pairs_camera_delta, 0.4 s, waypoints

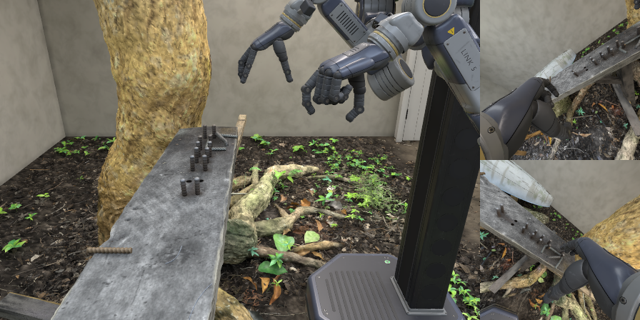R 67 -209 977, 2 92 40, -100 0 4, 96, tips 15 -12 123, 21 106 124, 4 106 125, -13 107 122, -28 104 102. L 167 -85 712, -14 91 39, 99 10 12, 41, tips 15 -8 120, 16 -83 117, 6 -43 74, -10 -40 66, -21 -39 60. Camera 1234, -1 -92 -40

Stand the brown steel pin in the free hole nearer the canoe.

R: position x=+0 y=+0 z=+0 rotation rx=-0.1 ry=+0.0 rz=+0.0 | L: position x=-33 y=+35 z=+9 rotation rx=+2.1 ry=-16.0 rz=+8.4 grip=-25 thumb thumb_x=+2 thumb_y=-19 thumb_z=-14 index index_x=+2 index_y=+15 index_z=-9 middle middle_x=+0 middle_y=+0 middle_z=+1 ring ring_x=+0 ring_y=+0 ring_z=+0 little little_x=+0 little_y=+0 little_z=+0
